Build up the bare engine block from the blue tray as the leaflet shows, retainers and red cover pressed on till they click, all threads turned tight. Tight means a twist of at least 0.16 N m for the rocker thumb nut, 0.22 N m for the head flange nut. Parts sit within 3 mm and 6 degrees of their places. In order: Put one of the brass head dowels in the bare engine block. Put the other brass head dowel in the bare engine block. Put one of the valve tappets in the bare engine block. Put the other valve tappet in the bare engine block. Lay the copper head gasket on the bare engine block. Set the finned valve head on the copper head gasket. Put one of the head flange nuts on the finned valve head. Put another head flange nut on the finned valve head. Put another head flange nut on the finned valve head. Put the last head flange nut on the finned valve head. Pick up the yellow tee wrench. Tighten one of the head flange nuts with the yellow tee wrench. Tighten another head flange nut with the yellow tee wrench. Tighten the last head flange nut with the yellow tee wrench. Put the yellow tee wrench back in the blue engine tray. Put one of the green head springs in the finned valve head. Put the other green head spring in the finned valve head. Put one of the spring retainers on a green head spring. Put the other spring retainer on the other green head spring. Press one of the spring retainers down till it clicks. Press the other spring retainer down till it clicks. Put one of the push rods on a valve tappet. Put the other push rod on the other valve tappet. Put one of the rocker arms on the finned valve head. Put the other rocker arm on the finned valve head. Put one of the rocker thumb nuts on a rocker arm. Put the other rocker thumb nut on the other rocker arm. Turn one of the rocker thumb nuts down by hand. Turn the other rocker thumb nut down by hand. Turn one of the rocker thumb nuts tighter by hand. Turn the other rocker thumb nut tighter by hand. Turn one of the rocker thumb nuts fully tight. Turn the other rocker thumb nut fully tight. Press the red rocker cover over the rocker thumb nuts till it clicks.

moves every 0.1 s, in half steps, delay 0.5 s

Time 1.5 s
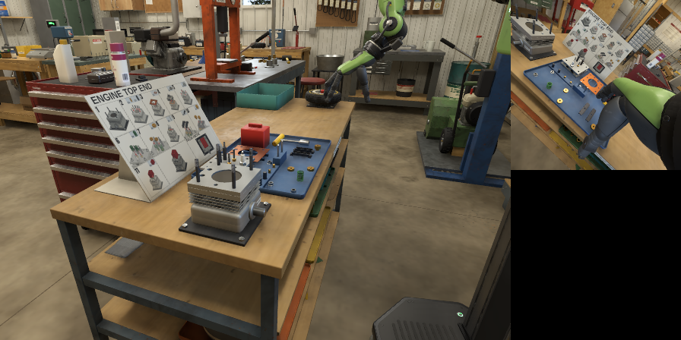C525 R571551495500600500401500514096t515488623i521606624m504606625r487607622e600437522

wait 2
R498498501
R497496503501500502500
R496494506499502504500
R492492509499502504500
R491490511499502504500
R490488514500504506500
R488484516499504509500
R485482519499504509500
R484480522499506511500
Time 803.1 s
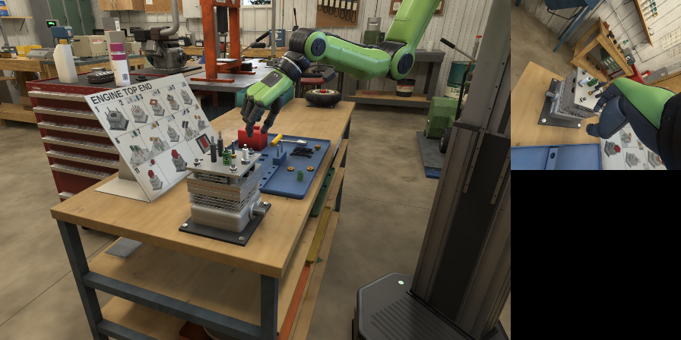C525 R505558433475595519428495431017t515525624i515569626m506543574r490540566e597524480

R561560548
R544580532500498500500
R529590520500496500500
R516580510
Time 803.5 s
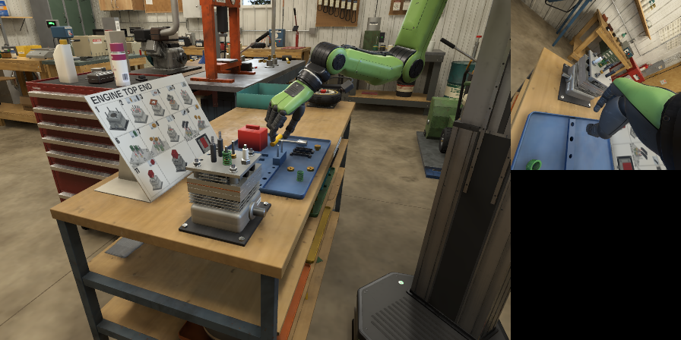C525 R520566448476595520424494435017t515525624i515569626m506543574r490540566e612526496

R509560503500498500500
R504532499
hold
hold
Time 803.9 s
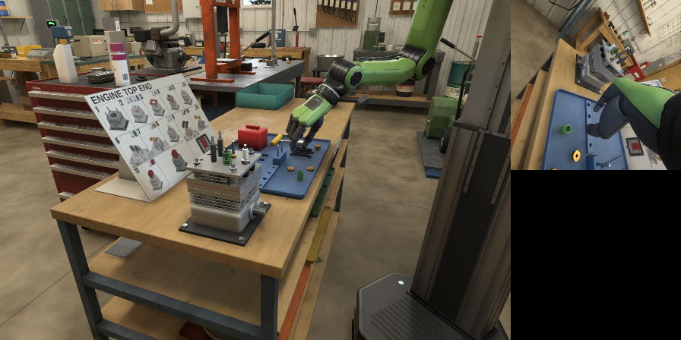C525 R532580457476595519425494434017t515525624i515569626m506543574r490540566e622526503

hold
hold
R496510499
R494520500
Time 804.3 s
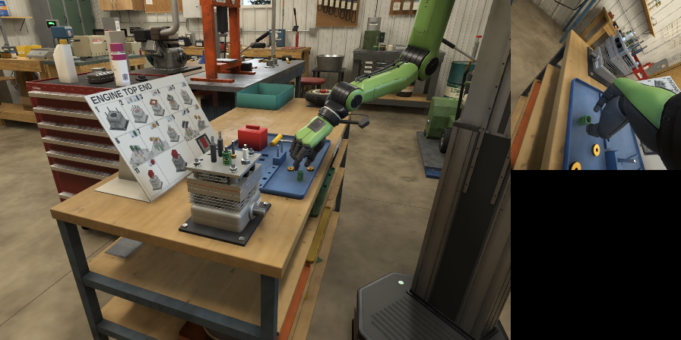C525 R533591457475595519426494433017t515525624i515569626m506543574r490540566e623526501

R496522501
R500520500
R502512499
R500504500
R500500500
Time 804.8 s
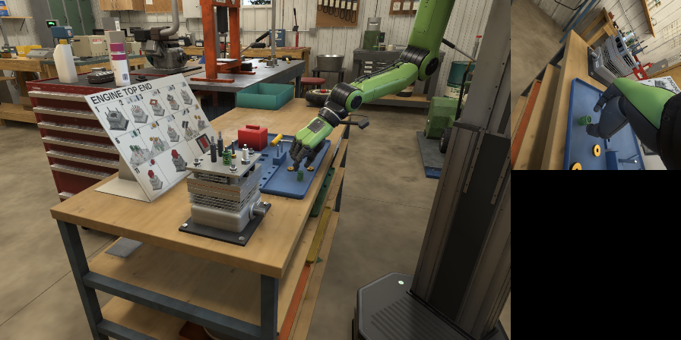C525 R533592457475595519426494433017t515525624i515569626m506543574r490540566e622526501

hold
Rt500504500i500495500
Ri500494500
Rt500504500i500494500
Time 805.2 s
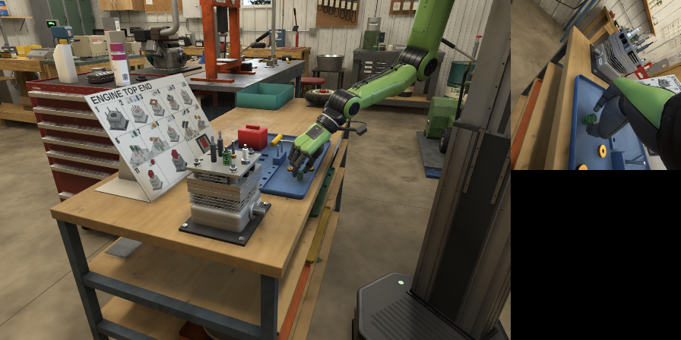C525 R533595457475595519426494433017t515525624i515569626m506543574r490540566e621526500

Rt500504500i501494500
Rt500504500i501494500
Rt500504500i501494500
Rt500502499i500496498
Rt500507498i501492497m500500498r500500497
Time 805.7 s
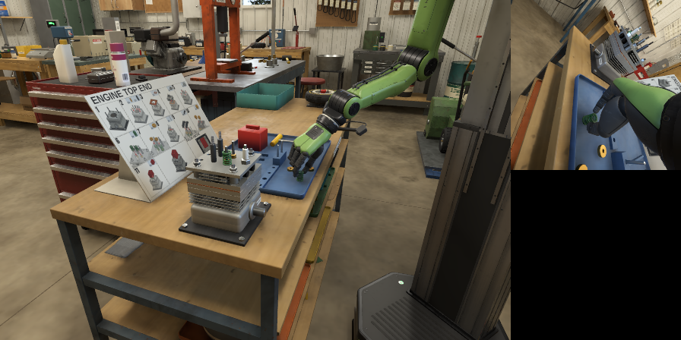C525 R533595457475595519426494433010t515528624i515564626m506543574r490540566e621526500

Rt501509498i501491497m500500497
Rt501510498m500500497r500500497
Rm500500497r500500497
Rm500500497
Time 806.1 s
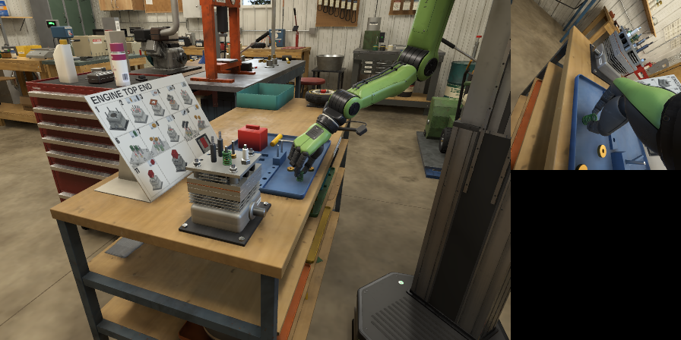C525 R533595457475595519426494433007t515530625i516560627m506543574r490540566e621526500

Rm500500497r500500497
hold
Rm500500497r500501497
hold
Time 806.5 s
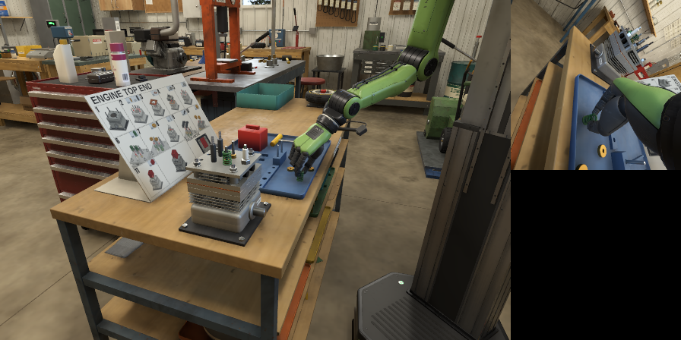C525 R533595458475595519426494433006t515530624i516560626m506544571r490540563e621526500

R500492500
R500482500m500500497r500501498
R500472500
R500466500
R500476500m500501499r500501499
hold
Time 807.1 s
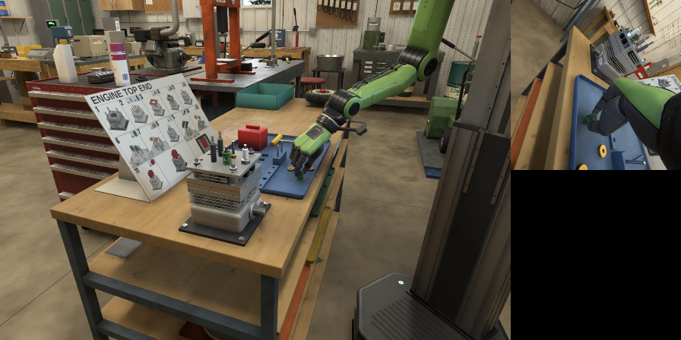C525 R533595458475595519426494433006t515531624i516560626m507544566r490541558e621526500

hold
hold
hold
R483482505501504497500
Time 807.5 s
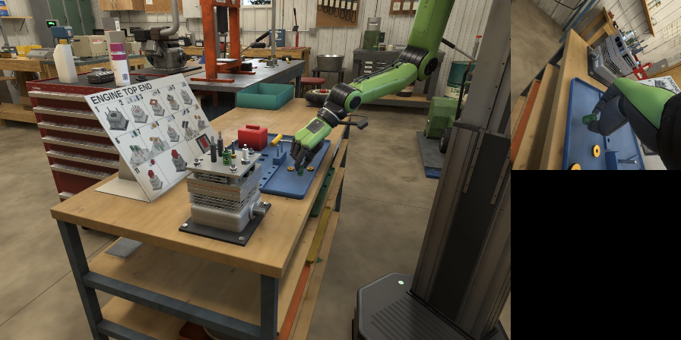C525 R533590458475595519426494433006t515531624i516560626m507544564r490542556e622526501

R464462512501510497500
R439450519501516496500
R426450530503522495500
R419444534503526495500
R419440536503526495500
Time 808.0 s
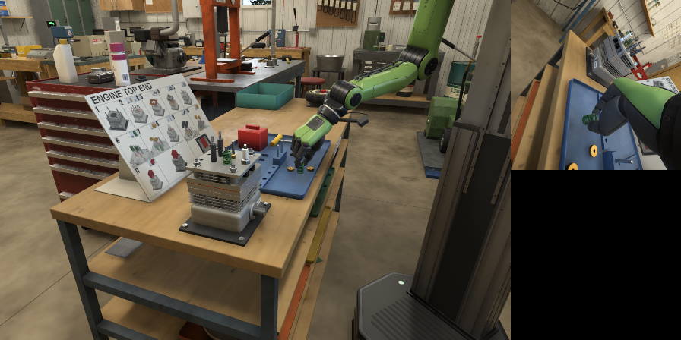C525 R533589458475595519426494433007t515531624i516560626m507545563r490543555e622526502

R424436539503528497500
R427434542503528497500
R432430543502530499500
R436426543500530500500
